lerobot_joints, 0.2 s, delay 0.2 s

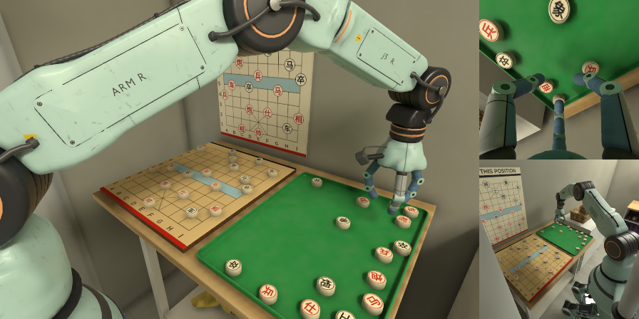R joints 37 51 58 8 63 -52, 502 -388 57, 1 1 -100, 98 21 1, 53, tips 0 -35 147, 30 17 147, -30 18 147. Torso joints 189. Base. Camera -104 -380 413, 76 49 -43, 52 -85 -4
{"j1.pos": 36.7, "j2.pos": 50.5, "j3.pos": 58.3, "j4.pos": 7.7, "j5.pos": 62.8, "j6.pos": -52.0, "grip.pos": 37, "thumb_x.pos": 0.0, "thumb_y.pos": -34.7, "thumb_z.pos": 146.7, "index_x.pos": 29.7, "index_y.pos": 17.0, "index_z.pos": 146.9, "middle_x.pos": -30.1, "middle_y.pos": 17.6, "middle_z.pos": 146.8, "t1.pos": 189.3, "forward.pos": 0.0, "left.pos": 0.0, "turn_left.pos": 0.0}

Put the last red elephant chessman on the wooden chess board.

{"j1.pos": 39.2, "j2.pos": 55.2, "j3.pos": 50.8, "j4.pos": 7.8, "j5.pos": 66.0, "j6.pos": -52.4, "grip.pos": 38, "thumb_x.pos": 0.0, "thumb_y.pos": -35.3, "thumb_z.pos": 146.7, "index_x.pos": 30.5, "index_y.pos": 17.6, "index_z.pos": 146.8, "middle_x.pos": -30.2, "middle_y.pos": 17.7, "middle_z.pos": 146.8, "t1.pos": 189.3, "forward.pos": 0.0, "left.pos": 0.0, "turn_left.pos": 0.0}
